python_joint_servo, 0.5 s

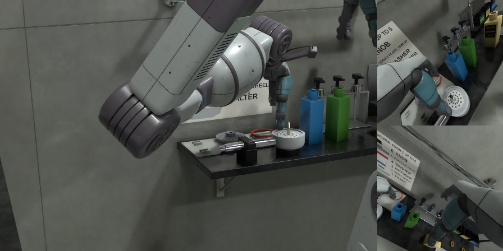R joints 27 56 -18 137 38 -88 46, 528 -279 272, 0 0 -100, 100 0 0, 119, tips 21 -14 152, 30 130 154, 6 130 155. L joints 39 30 -56 118 19 -72 36, 531 -47 90, 0 -5 -100, -87 50 -3, 70, tips 22 6 153, 22 -115 156, 9 -54 93. Torso joints 540. Camera -813 755 532, 89 -36 -29, -38 -92 -2
right.servo_j([0.480, 0.981, -0.316, 2.384, 0.655, -1.527, 0.809])
right.gripper.move(0.119)
right.move_thumb(0.021, -0.014, 0.152)
right.move_index(0.030, 0.130, 0.154)
right.move_middle(0.006, 0.130, 0.155)
left.servo_j([0.684, 0.517, -0.984, 2.068, 0.334, -1.256, 0.629])
left.gripper.move(0.070)
left.move_thumb(0.022, 0.006, 0.153)
left.move_index(0.022, -0.115, 0.156)
left.move_middle(0.009, -0.054, 0.093)
torso.move(0.540)

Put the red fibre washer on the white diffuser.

left.servo_j([0.536, 0.497, -0.845, 2.064, 0.198, -1.150, 0.877])
left.gripper.move(0.044)
left.move_thumb(0.022, -0.015, 0.153)
left.move_index(0.022, -0.100, 0.155)
